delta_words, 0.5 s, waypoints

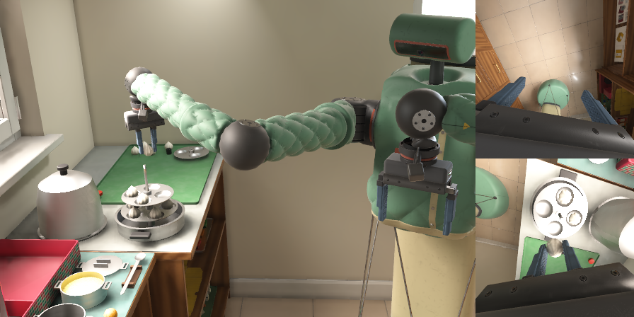R -304 587 1629, 0 100 0, -93 0 -38, 30. L 306 508 947, 0 100 0, -84 0 54, 110. Base. Camera 830, -2 36 93, 100 5 0

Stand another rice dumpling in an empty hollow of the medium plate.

R down 56 near 2 cw 1 close 1 L right 0 B500500500
